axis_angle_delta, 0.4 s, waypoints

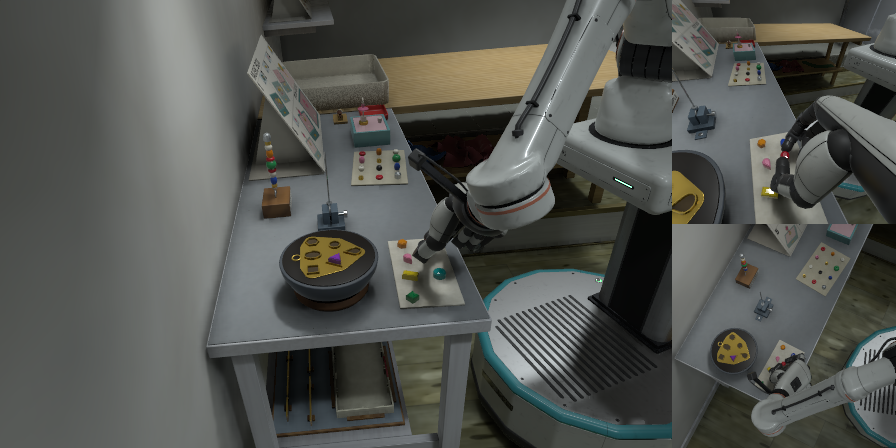R 610 94 40, 35 -38 -86, -77 -64 -3, 1, tips 24 50 154, 26 83 156, 9 62 91, -14 59 80, -31 59 73. Base. Camera 961 698 540, -25 -80 -54, -94 34 -7

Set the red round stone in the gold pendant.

position: 5.8 -1.2 4.3; rotation: -0.01 -0.01 1.00 22.7; gripper: 0.0; thumb: 0.1 0.4 -0.1; index: 0.1 -0.4 -0.2; middle: 0.0 0.1 0.2; ring: 0.0 0.1 0.1; little: 0.1 -0.1 0.1
base: 0.0 0.0 0.0
